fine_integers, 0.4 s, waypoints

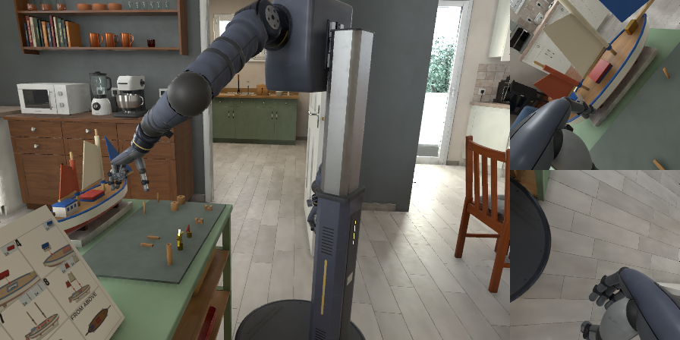R 89 -339 576, -56 -15 -81, 83 -6 -56, 31, tips 15 24 124, 21 70 125, 4 70 125, -12 70 122, -28 73 110. L 398 439 935, -10 13 -99, -95 -29 6, 96, tips 16 12 123, 24 -106 124, 6 -106 125, -10 -40 66, -21 -39 60. Base. Camera -527 1036 1286, 57 -77 -27, -80 -60 1
8939,-33872,57646,-19436,-19252,7653,3075,1507,2397,12397,2093,6958,12508,406,6986,12481,-1244,7040,12170,-2774,7267,10957,39834,43948,93468,-24785,18426,2385,9600,1552,1222,12258,2398,-10572,12432,606,-10644,12514,-988,-4043,6649,-2146,-3864,5998,0,0,0

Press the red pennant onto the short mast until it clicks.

8929,-33877,57642,-19441,-19255,7650,3114,1517,2370,12403,2090,6974,12511,408,7001,12486,-1246,7120,12167,-2749,7274,10960,39918,43867,93447,-24780,18420,2391,9600,1508,1152,12297,2378,-10505,12448,612,-10664,12511,-992,-4052,6640,-2129,-3861,5983,3,0,1864
